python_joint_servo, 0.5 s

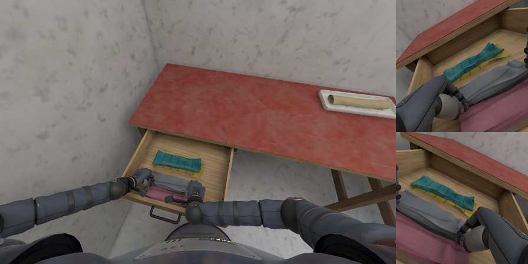R joints 23 14 -94 88 -19 -73 120, 333 45 714, 7 25 -97, 97 -25 0, 0, tips 15 38 125, 17 52 126, 6 45 63, -10 43 56, -22 42 51. L joints 20 55 -78 93 -6 -20 83, 381 229 712, -5 -20 -98, -97 25 0, 0, tips 15 -39 124, 16 -53 126, 6 -45 62, -10 -43 56, -22 -42 51. Torso joints 802. Base. Head 0 54. Camera 122 0 1505, 58 0 -81, 0 -100 0
right.servo_j([0.398, 0.237, -1.640, 1.528, -0.323, -1.278, 2.086])
right.gripper.move(0.000)
right.move_thumb(0.015, 0.038, 0.125)
right.move_index(0.017, 0.052, 0.126)
right.move_middle(0.006, 0.045, 0.063)
right.move_ring(-0.010, 0.043, 0.056)
right.move_little(-0.022, 0.042, 0.051)
left.servo_j([0.357, 0.952, -1.361, 1.627, -0.105, -0.341, 1.444])
left.gripper.move(0.000)
left.move_thumb(0.015, -0.039, 0.124)
left.move_index(0.016, -0.053, 0.126)
left.move_middle(0.006, -0.045, 0.062)
left.move_ring(-0.010, -0.043, 0.056)
left.move_little(-0.022, -0.042, 0.051)
torso.move(0.802)
base.move(0.000, 0.000, 0.000)
head.move(0.001, 0.949)

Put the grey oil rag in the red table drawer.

right.servo_j([0.391, 0.235, -1.640, 1.529, -0.320, -1.279, 2.084])
right.move_thumb(0.018, 0.064, 0.114)
right.move_index(0.022, 0.026, 0.113)
right.move_ring(-0.010, 0.044, 0.055)
right.move_little(-0.021, 0.042, 0.051)
left.servo_j([0.346, 0.953, -1.359, 1.623, -0.107, -0.338, 1.446])
left.move_thumb(0.016, -0.053, 0.120)
left.move_index(0.019, -0.037, 0.120)
left.move_middle(0.006, -0.044, 0.063)
left.move_ring(-0.010, -0.042, 0.056)
left.move_little(-0.021, -0.041, 0.051)
head.move(-0.001, 0.948)
